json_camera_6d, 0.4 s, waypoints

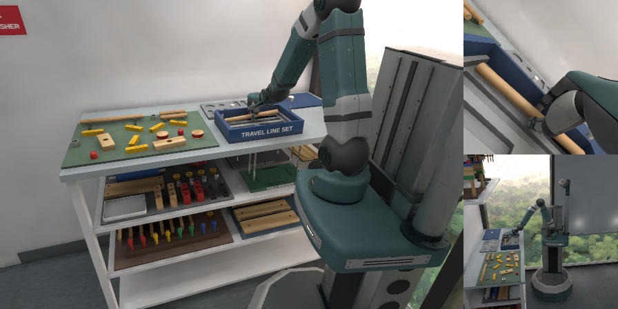R 83 -164 1166, -9 63 77, -35 -75 57, 5, tips 15 32 124, 15 60 126, 6 45 62. Base. Camera 460, 1 -87 -49
{"arm": {"position": [0.083, -0.164, 1.166], "rotation": [-0.933, 0.217, -0.286, -0.348, -0.746, 0.568], "gripper": 0.005, "thumb": [0.015, 0.032, 0.124], "index": [0.015, 0.060, 0.126], "middle": [0.006, 0.045, 0.062]}, "base": [0.000, 0.000, 0.000]}

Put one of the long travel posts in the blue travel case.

{"arm": {"position": [0.083, -0.164, 1.166], "rotation": [-0.934, 0.217, -0.284, -0.346, -0.747, 0.568], "gripper": 0.013, "thumb": [0.015, 0.028, 0.124], "index": [0.015, 0.064, 0.126], "middle": [0.006, 0.045, 0.062]}, "base": [0.000, 0.000, 0.000]}
